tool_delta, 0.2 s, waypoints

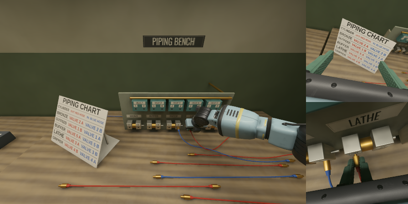R 245 485 496, 0 88 48, 100 1 -1, 15. L -516 152 190, 9 55 83, 99 0 -11, 110. Base. Camera 1404, 0 49 87, 100 0 0

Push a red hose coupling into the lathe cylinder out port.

R508500505500501500485 L500500501 B500500500
